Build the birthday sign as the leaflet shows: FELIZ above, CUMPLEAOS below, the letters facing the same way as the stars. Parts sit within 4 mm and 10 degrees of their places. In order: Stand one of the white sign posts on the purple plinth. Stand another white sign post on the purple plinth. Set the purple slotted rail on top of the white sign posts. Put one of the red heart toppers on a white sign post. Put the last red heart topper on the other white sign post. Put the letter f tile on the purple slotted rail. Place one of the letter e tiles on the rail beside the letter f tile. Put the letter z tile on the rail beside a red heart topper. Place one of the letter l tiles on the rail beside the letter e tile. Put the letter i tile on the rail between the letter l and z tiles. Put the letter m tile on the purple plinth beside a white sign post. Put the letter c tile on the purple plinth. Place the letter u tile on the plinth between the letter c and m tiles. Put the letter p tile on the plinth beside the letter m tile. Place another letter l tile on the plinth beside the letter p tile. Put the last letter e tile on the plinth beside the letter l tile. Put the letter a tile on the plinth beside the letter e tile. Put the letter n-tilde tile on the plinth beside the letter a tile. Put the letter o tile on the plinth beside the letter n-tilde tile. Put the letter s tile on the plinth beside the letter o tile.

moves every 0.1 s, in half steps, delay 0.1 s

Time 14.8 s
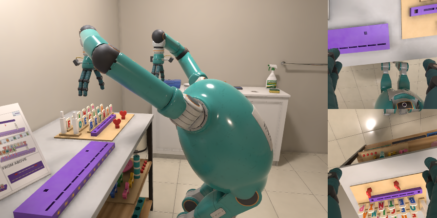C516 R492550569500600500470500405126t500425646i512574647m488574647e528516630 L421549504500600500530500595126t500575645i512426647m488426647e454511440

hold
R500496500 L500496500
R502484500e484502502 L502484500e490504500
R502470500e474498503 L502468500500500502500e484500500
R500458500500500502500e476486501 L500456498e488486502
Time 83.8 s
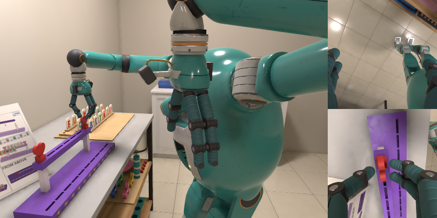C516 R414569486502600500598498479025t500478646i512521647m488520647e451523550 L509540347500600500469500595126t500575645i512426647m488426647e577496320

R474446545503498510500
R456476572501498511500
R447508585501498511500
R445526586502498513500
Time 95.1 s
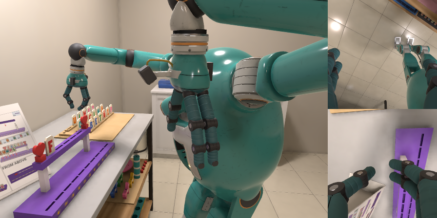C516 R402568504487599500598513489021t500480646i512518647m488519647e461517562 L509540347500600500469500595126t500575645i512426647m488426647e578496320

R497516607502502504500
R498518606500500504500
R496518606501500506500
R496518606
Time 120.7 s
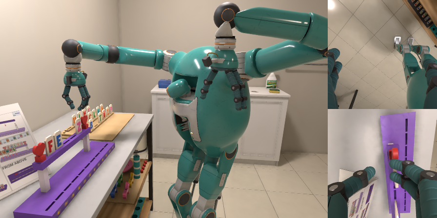C516 R406564491496600501598504482022t500480645i512519647m488519647e429513562 L542540422500600500444500583126t500575645i512426647m488426647e615496415

R466524596501498506500e488504594
R466522594501498506500e495504591
R466526596501500504500
R466524596501500504500
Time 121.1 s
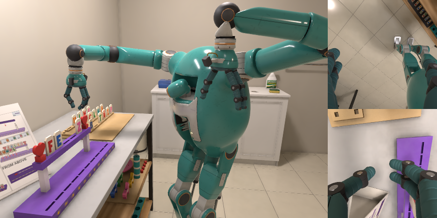C516 R398569512492600502598508483022t500480645i512519647m488519647e427514582 L542540422500600500444500583126t500575645i512426647m488426647e615496415

R466526596501498504500
R466524596501498506500
R464524597501498506500
R466524596501498506500
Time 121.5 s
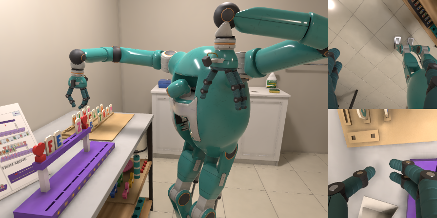C516 R391575533488599502598512484022t500480645i512519647m488519647e430515599 L542540422500600500444500583126t500575645i512426647m488426647e615496415

R466524596501500506500e523492567
R466524596501500506500e524490560
R466524596501498506500e525492556
R466526596501498506500
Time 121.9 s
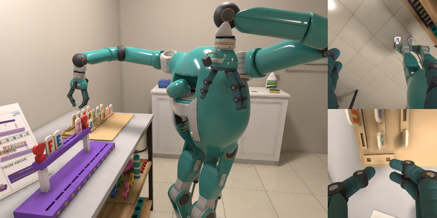C516 R383580554484599503598516485022t500480645i512519647m488519647e435513613 L542540422500600500444500583126t500575645i512426647m488426647e615496415

R466524596
R466526596501498504500
R466526596499498506500
R468526594499500506500
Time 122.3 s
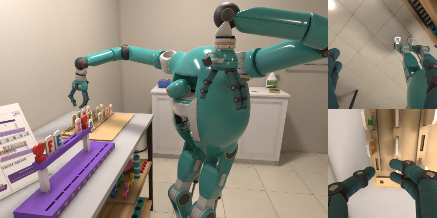C516 R376586575480598502597520487022t500480645i512519647m488519647e441513623 L542540422500600500444500583126t500575645i512426647m488426647e615496415

R469532590501500506500
R473538579501498506500
R482546552
R491548526501500504500
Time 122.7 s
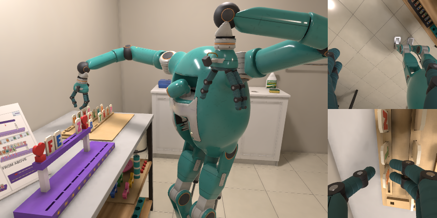C516 R370594592477597503596523487022t500480645i512519647m488519647e444514627 L542540422500600500444500583126t500575645i512426647m488426647e615496415

R497544507
R498534500
R500520500
R500508500
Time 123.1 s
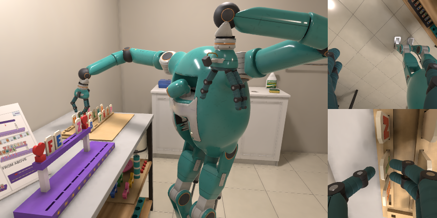C516 R369601592476597503596524487022t500480645i512519647m488519647e443517627 L542540422500600500444500583126t500575645i512426647m488426647e615496415

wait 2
R502502498t500504500i500495500m500495500
R502506498t500505500
Rt500505500i500495500m500494500
Rt500505500i500494500m500494500
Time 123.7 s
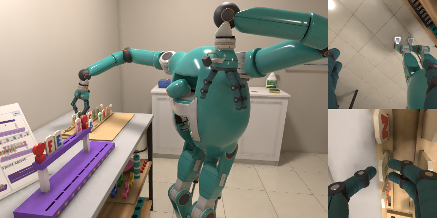C516 R370602592476597503596524487014t500484645i512515647m488515647e443517626 L542540422500600500444500583126t500575645i512426647m488426647e615496415

Rt500505500i500495500m500494500
Rt500505500i500494500m500494500
Rt500505500i500494500m500494500
Rt500501499i500499499m500498499
